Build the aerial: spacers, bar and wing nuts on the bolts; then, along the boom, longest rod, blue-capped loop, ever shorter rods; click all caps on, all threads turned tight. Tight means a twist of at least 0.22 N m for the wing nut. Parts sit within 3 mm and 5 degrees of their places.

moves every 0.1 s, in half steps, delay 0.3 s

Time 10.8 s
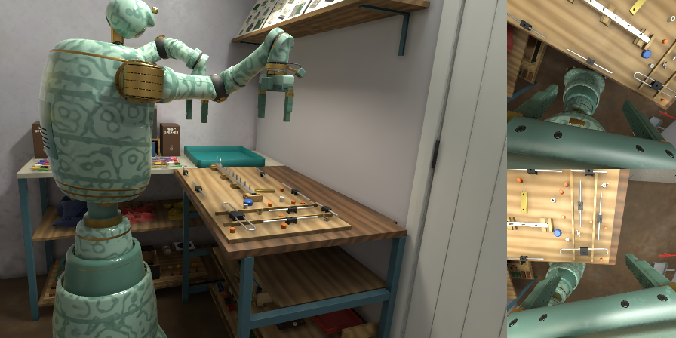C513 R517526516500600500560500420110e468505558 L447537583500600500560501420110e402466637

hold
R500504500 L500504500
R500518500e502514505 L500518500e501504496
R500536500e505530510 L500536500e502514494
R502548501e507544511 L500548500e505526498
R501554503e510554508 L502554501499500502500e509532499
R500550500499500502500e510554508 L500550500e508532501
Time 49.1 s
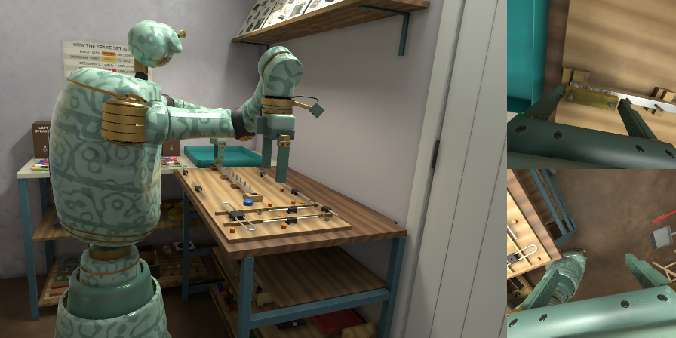C513 R513549430500600500521500402110e494528492 L460596681500600500537500407093e398526647

L500468500
L498458499
L499456497
L501462498
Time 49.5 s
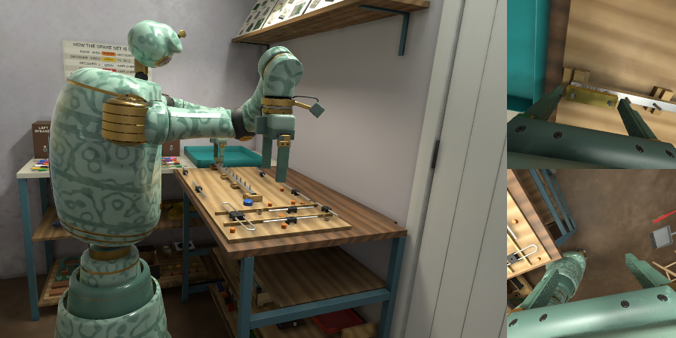C513 R513549430500600500521500402110e494528492 L460594682500600500537500407093e398526647

L500474500
hold
hold
L498500499
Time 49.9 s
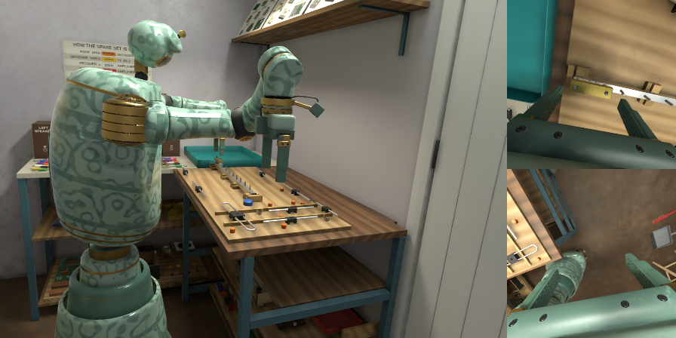C513 R513549430500600500521500402110e494528492 L460585681500600500537500407093e397525647

hold
B500500497
B500500488
B500500476
B501500464
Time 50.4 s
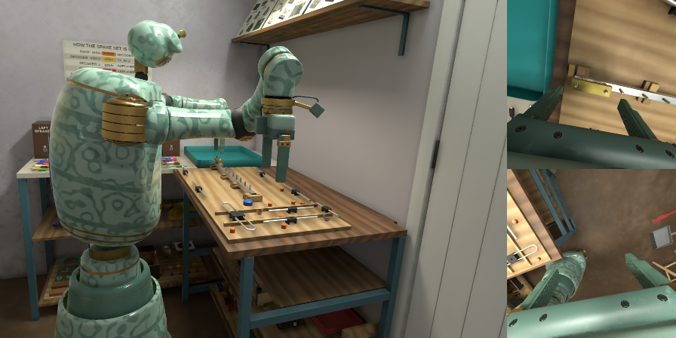C513 R513549430500600500521500402110e494528492 L460584682500600500537500407093e397525647

B501500453
B501500443
B501500434
B501500429
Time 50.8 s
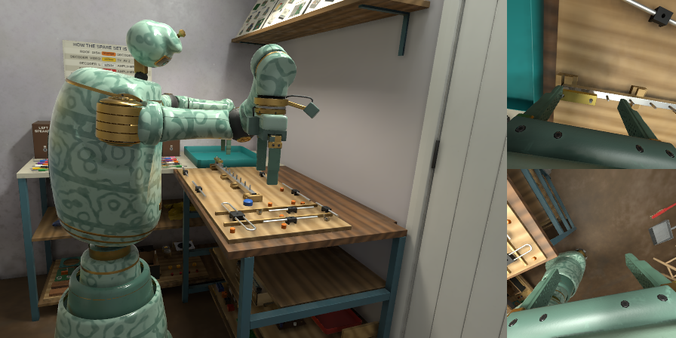C513 R508549422500600500514500401110e493528485 L472584677500600500531500405093e407525646

B501500425
B501500423
B500500424
B500500428
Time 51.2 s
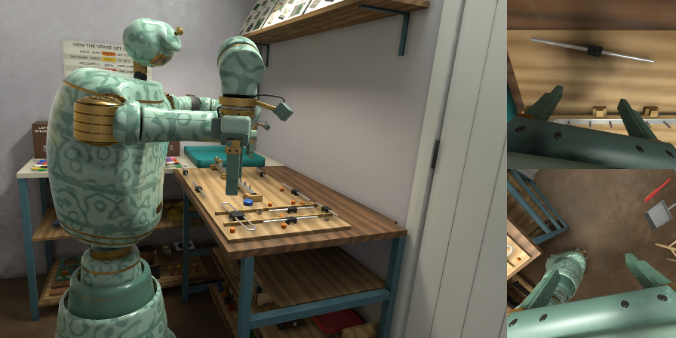C513 R491549402500600500495500400110e488528466 L504584658500600500512500401093e434525641

B501500433
B501500440
B501500449
B501500460
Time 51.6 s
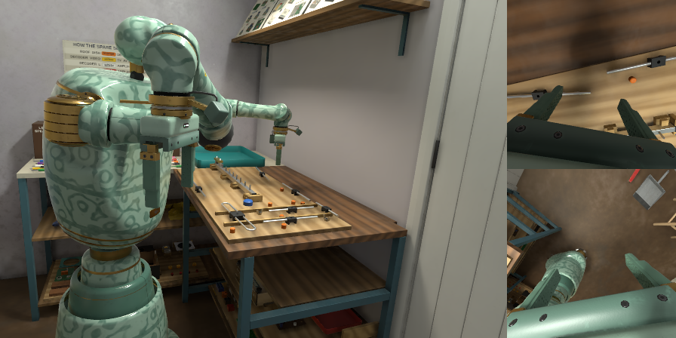C513 R465549382500600500473500404110e476528446 L536584629500600500489500401093e464525628

B500500472
B500500485
hold
hold
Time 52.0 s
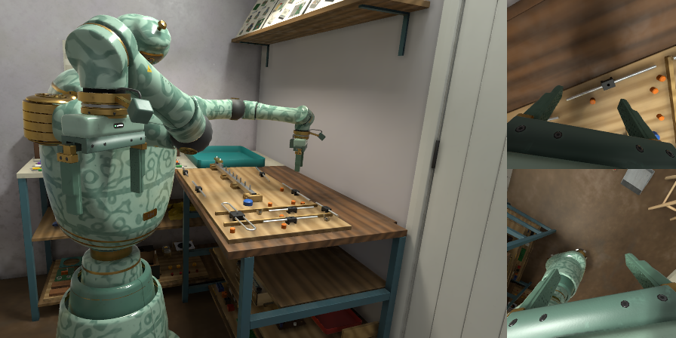C513 R445549372500600500458500409110e467528433 L554584605500600500474500403093e482525616

hold
hold
L503498482500504500500
L507498460500510500460
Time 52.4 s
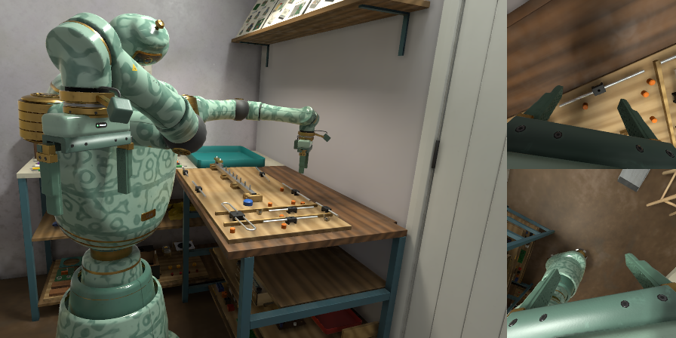C513 R442549371500600500456500410110e465528431 L557584601500600500471500404093e485525613

L512496434500514500460
L515496416500518500460
L516496401500522500475
L519496394500524500500
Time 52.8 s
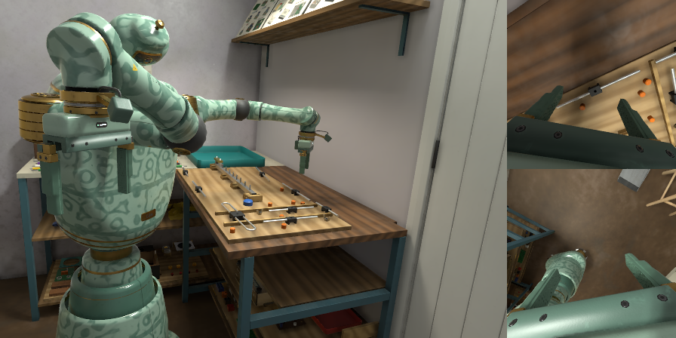C513 R442549371500600500456500410110e465528431 L557584597500600500468500405079e487525612

L520496392500524500500
L520496392498524499500
L519496394498522499500e545482442
L519498394498522499500e546484436
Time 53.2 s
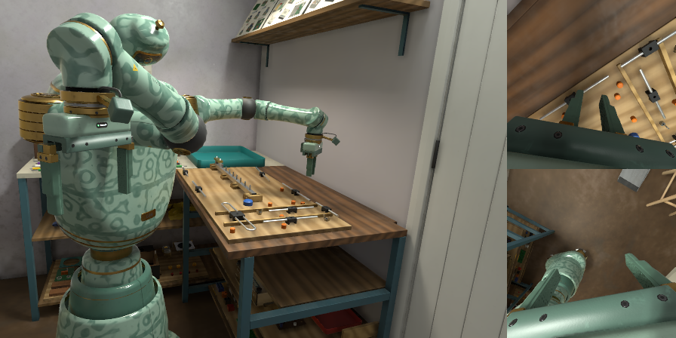C513 R442549371500600500456500410110e465528431 L561583576500600500454500411028e495523605

L519504394500524500500
L518516396500524500500
L517528399498524499500
L515540409499522497500
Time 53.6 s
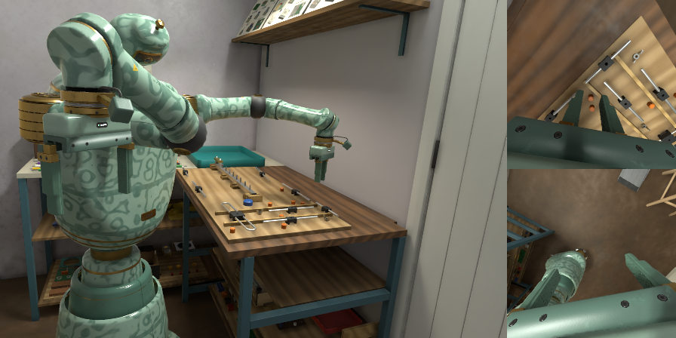C513 R442549371500600500456500410110e465528431 L566583553500600500439500421028e506520592

L513542426499518497500
L510542440498516499500
L507534458498512499500
L504524472501508498500
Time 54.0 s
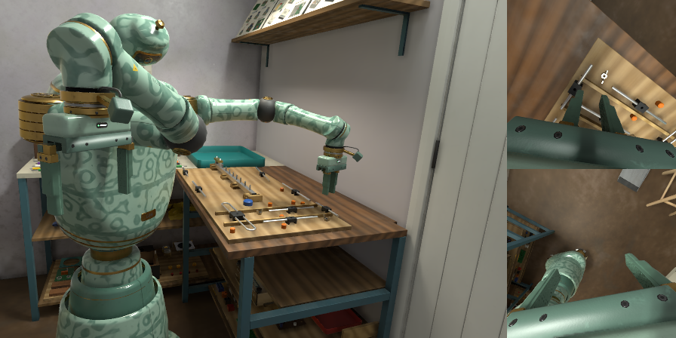C513 R442549371500600500456500410110e465528431 L570589531499600500426500433028e514522576

L503510486
hold
hold
hold
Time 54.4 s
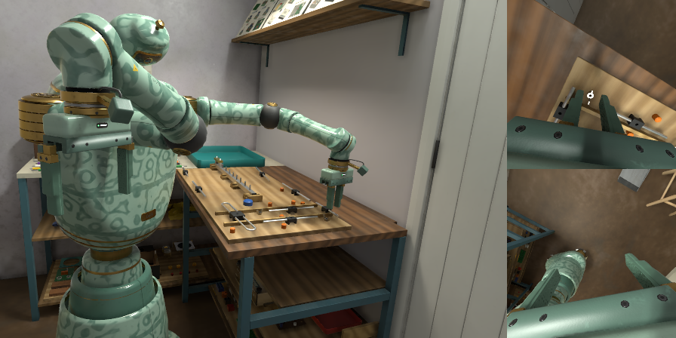C513 R442549371500600500456500410110e465528431 L572596522499600500420499440028e517527566

L489508511
L481518521
L480530524500502500500
L484538520
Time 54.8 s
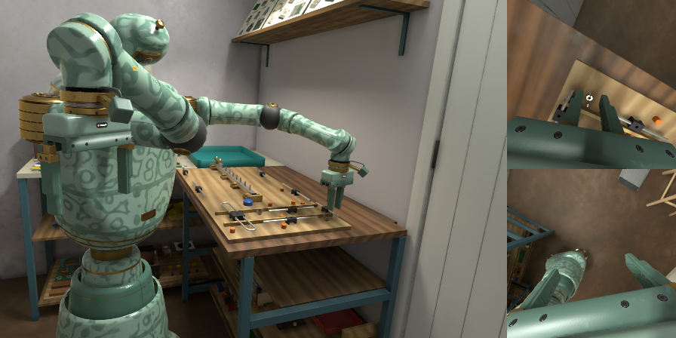C513 R442549371500600500456500410110e465528431 L572597521500600500420500440028e517527565

L489538511
L496528505
L499518502
L500510500
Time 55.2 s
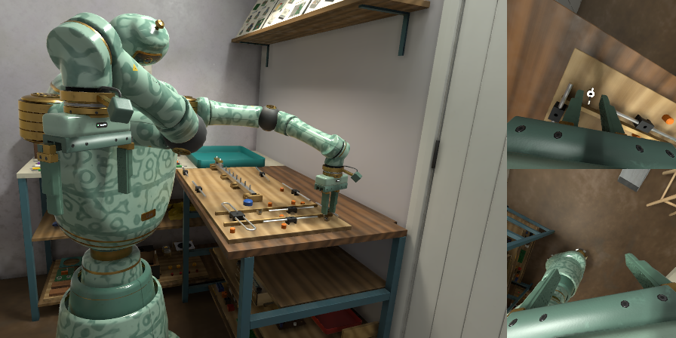C513 R442549371500600500456500410110e465528431 L568603525500600500419500441028e516529571

L498506499
L498504499
hold
hold
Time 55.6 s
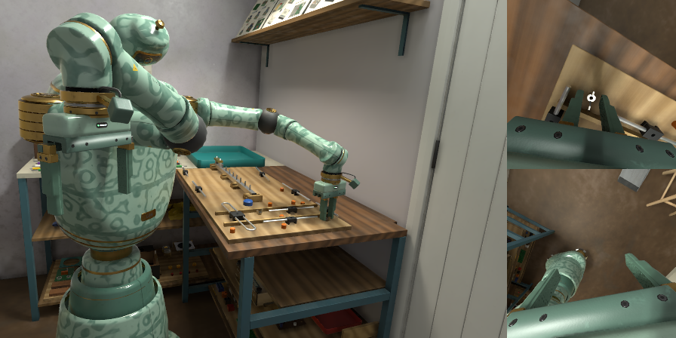C513 R442549371500600500456500410110e465528431 L568608525500600500419500441028e516532570

L500500500498500499472
hold
L499498502
hold
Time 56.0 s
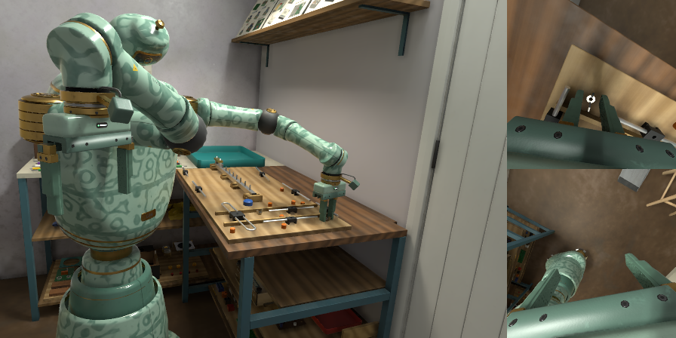C513 R442549371500600500456500410110e465528431 L568608525500600500419500441028e516532570

hold
hold
hold
hold
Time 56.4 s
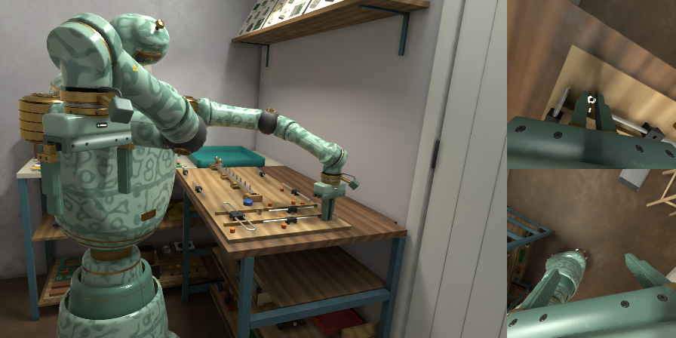C513 R442549371500600500456500410110e465528431 L568608525500600500419500441013e516532571

L498482499
L498462499
L497440501e502466505
L499426502
L500422500
L500428500
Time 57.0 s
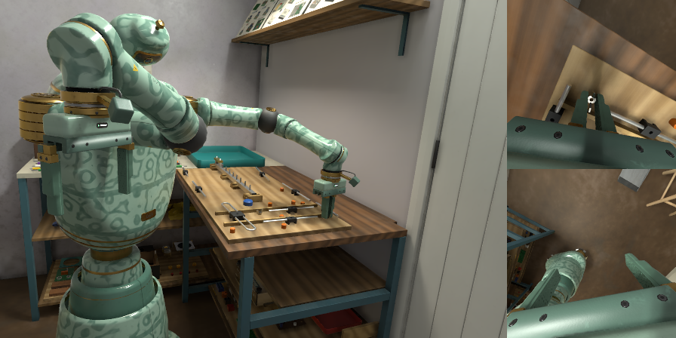C513 R442549371500600500456500410110e465528431 L568605525500600500419500441013e515530572

L498442499
L498456499
L500476500
L499492502
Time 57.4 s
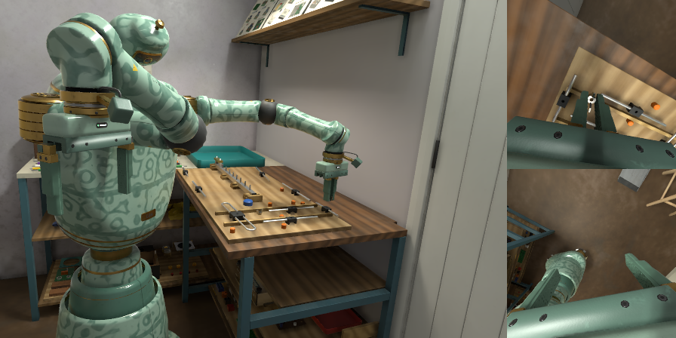C513 R442549371500600500456500410110e465528431 L568589525500600499419500441013e515523574

hold
hold
L500498500
B496504509
B490512525
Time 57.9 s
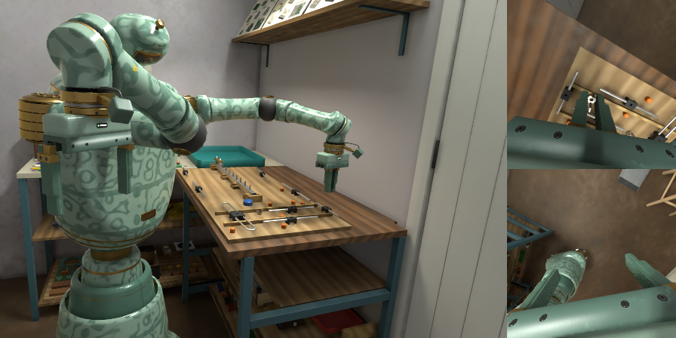C513 R442549371500600500456500410110e465528431 L568583525500600500419500441013e515520574

B483519542
B477524555
B474527562
B474528564
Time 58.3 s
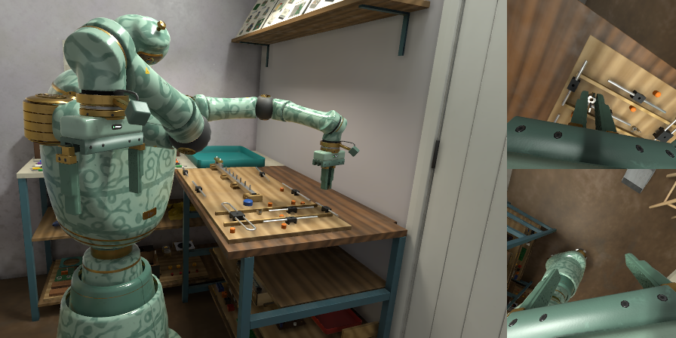C513 R447549377500600500460501408110e466528437 L566583538500600500422500437013e512520581

B475526561
B479522552
B485517537
B491510520
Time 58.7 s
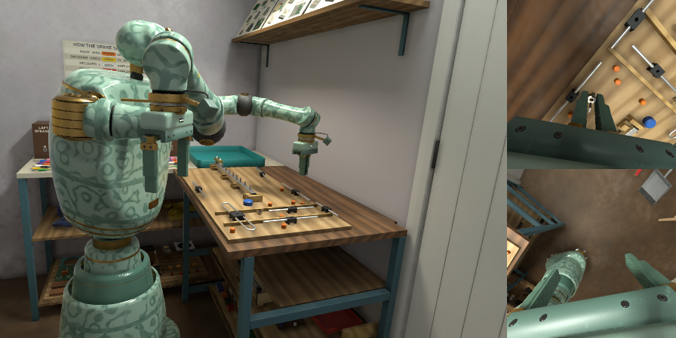C513 R465549405500600500478500402110e472528465 L551583585500600499435500424013e491520615

hold
hold
L499498497502500501500
hold
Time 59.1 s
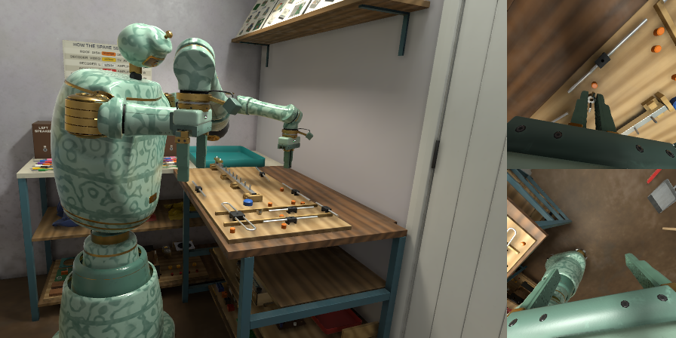C513 R471548421500600500487500401110e473528484 L541583608500600499443500418013e475520635

hold
hold
L497498501500498500500
L485498511500492500500
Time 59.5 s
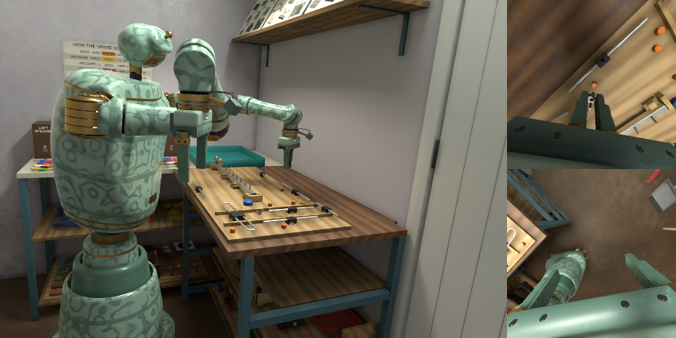C513 R471549420500600500487500401110e473528485 L541583607500600500443500418013e475520635

L470498527500484500500
L454498542500474500500
L442498553500466500500
L435498559499460502500
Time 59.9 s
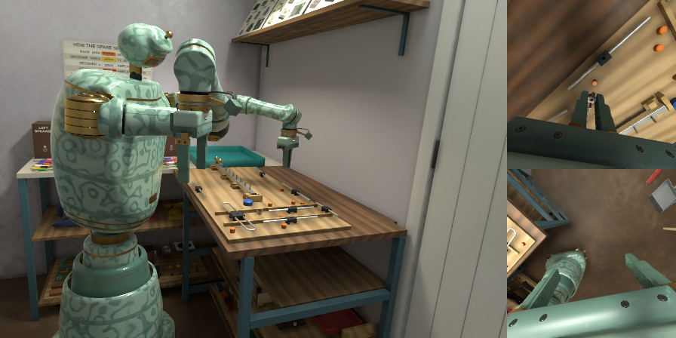C513 R471549420500600500487500401110e473528484 L539583609500600500446500416013e474520637

L434498561499460502500
L434498561499460502500
L432498562499458502500
L432498562500458500500
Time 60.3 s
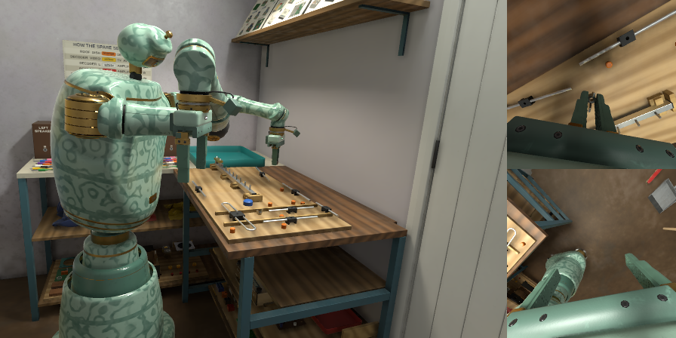C513 R471549420500600500487500401110e473528484 L526583620500600500470500405013e462520648

L432498562502460501500
L432498562501460503500
L434498562499460502500
L433498564499458502500
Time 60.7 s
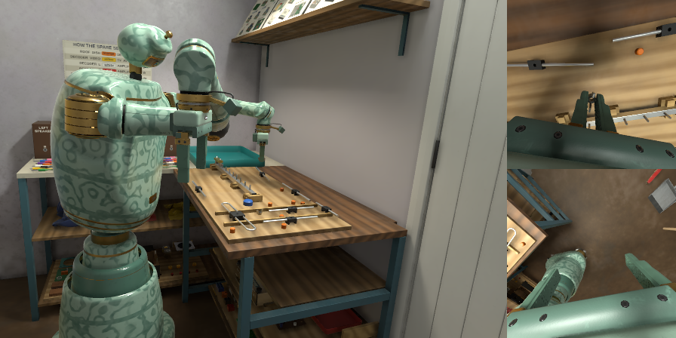C513 R471549420500600500487500401110e473528484 L512583633501600500500500400013e446522659

L431498564499458502500
L432500562502460501500
L432500562502460501500e423528505
L432500562499458502500e426530502
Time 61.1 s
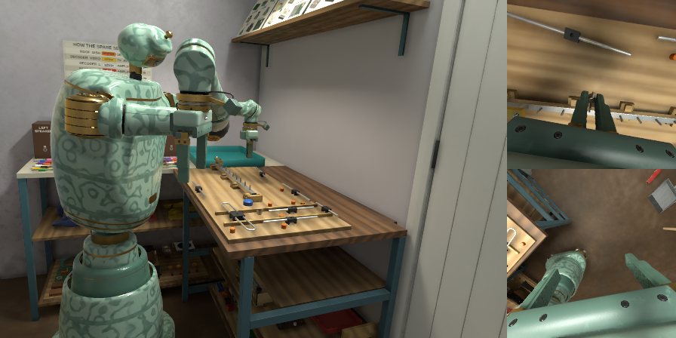C513 R471549420500600500487500401110e473528484 L497582646500600500531500405013e429526664

L434502562499458502500e432528498
L434506562502460501500
L434508561502460501500
L438508556499464502500
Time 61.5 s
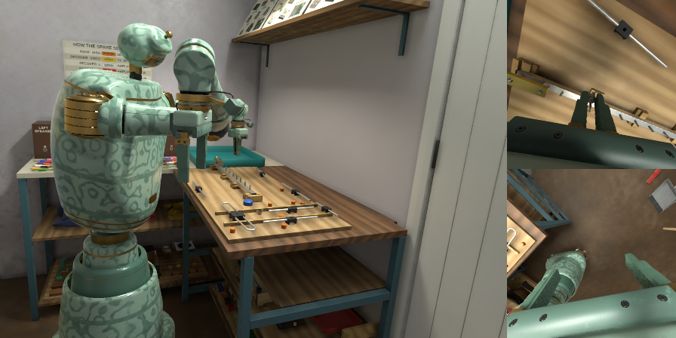C513 R471549420500600500487500401110e473528484 L483583659500600499558499419013e412532666

L447508548499470502500
L461508536502478501500e465510491
L474506524502486501500e477510493
L487504512e491506496
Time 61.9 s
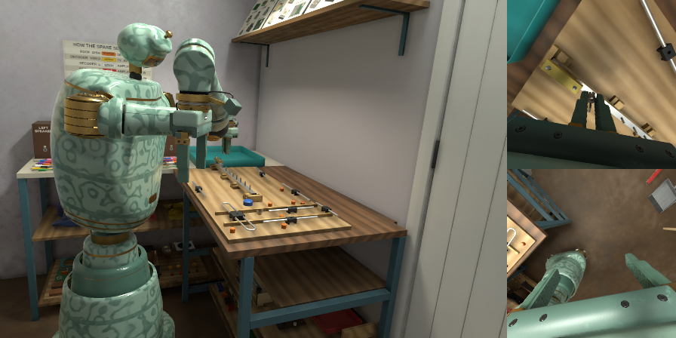C513 R471549420500600500487500401110e473528484 L469585671500600499578499438013e399536664

L494500504500498500500
hold
hold
hold
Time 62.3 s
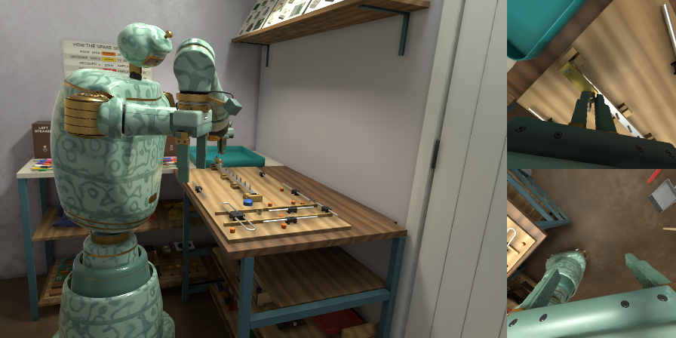C513 R471549420500600500487500401110e473528484 L464586676500600500584500445013e394537663

L499502497
L498506495
L496508494499500497500
L495506496
L496506494498500499500
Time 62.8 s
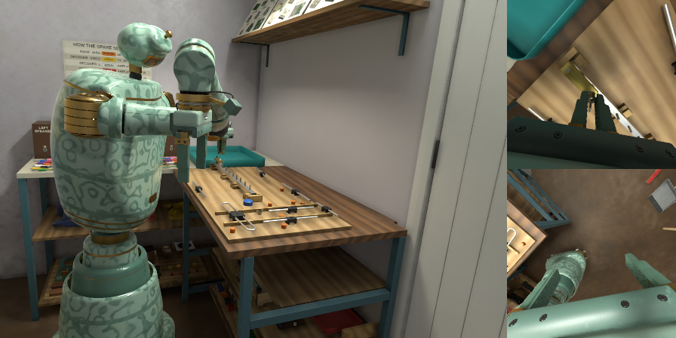C513 R471549420500600500487500401110e473528484 L464586676500600500584500445013e393537663

L496508494498500499500
L497508497
L498508499
L498508499
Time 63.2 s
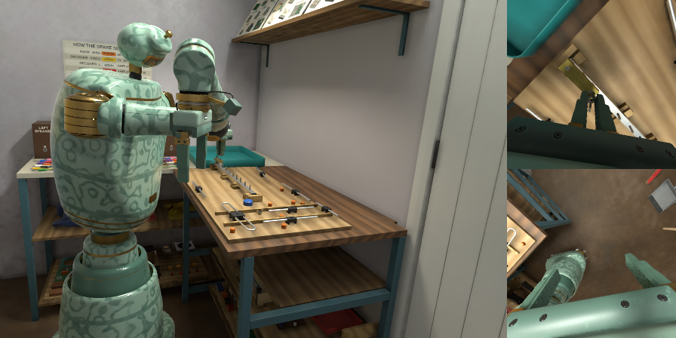C513 R471549420500600500487500401110e473528484 L463588674501600499584499445013e392538663

L498508499
L500508500
L500508500
L500508500
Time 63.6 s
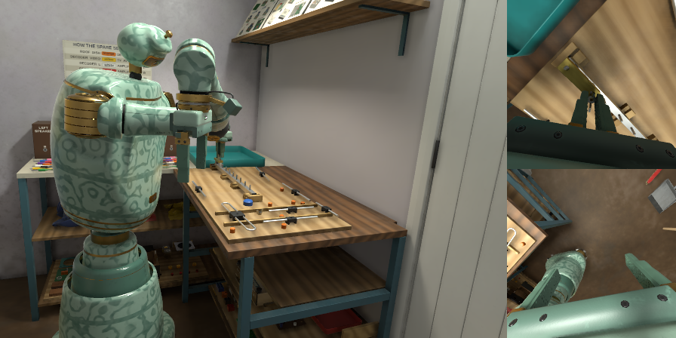C513 R471549420500600500487500401110e473528484 L463590674501600499584498445013e391539662

L498512499e501510498
L500500500
hold
hold
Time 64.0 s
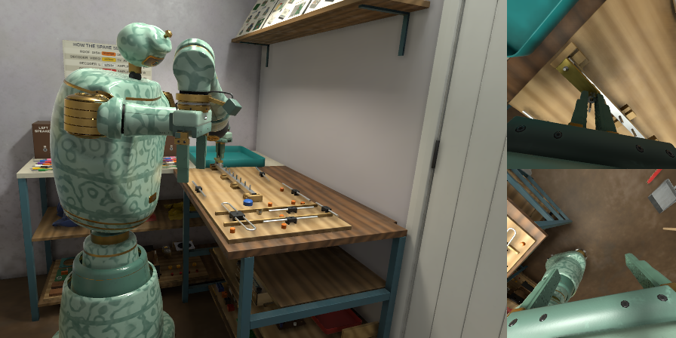C513 R471549420500600500487500401110e473528484 L463591674502600499584498445013e391539662

hold
hold
hold
L497498501
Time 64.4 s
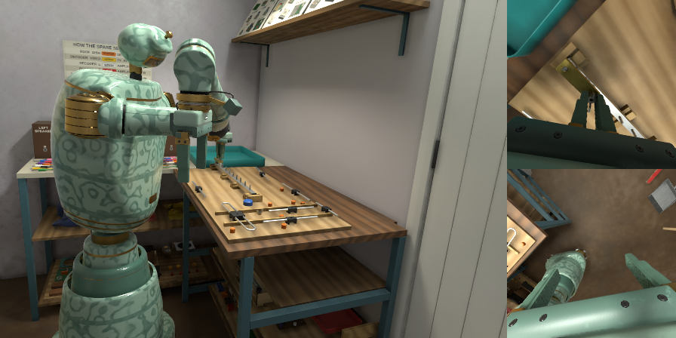C513 R471549420500600500487500401110e473528484 L463591674501600499584498445013e391540662

L497488501
L499478502
L504474506
L507478511
L505486508
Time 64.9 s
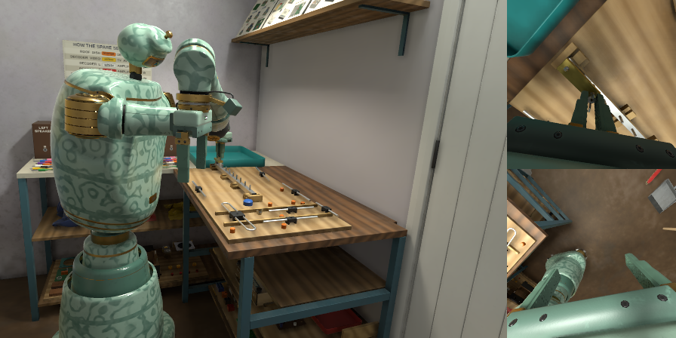C513 R471549420500600500487500401110e473528484 L463590674501600499584498445013e391539662

hold
hold
hold
L499502497
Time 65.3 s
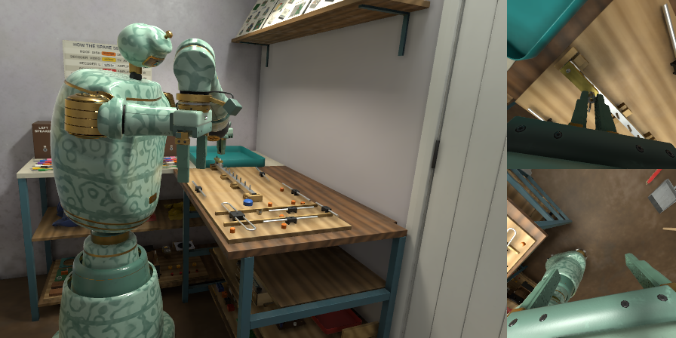C513 R471549420500600500487500401110e473528484 L464586676501600499584498445013e393537663

L497504497
L495506496
L496506494
L496508494
L495508496501500503500
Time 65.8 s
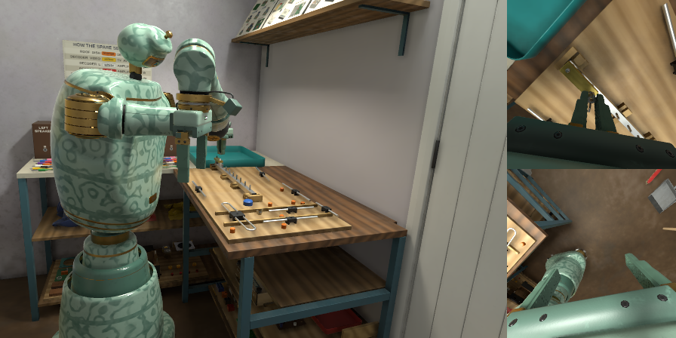C513 R471549420500600500487500401110e473528484 L464586676501600499584498445013e393537663

L497508497
L499508497
L499508497
L498508499
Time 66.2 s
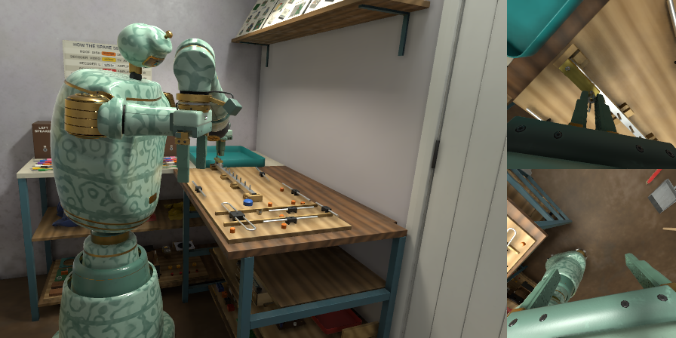C513 R471549420500600500487500401110e473528484 L463588675501600499584499445013e392537663

L498508499
L500508500
L500508500
L498508499
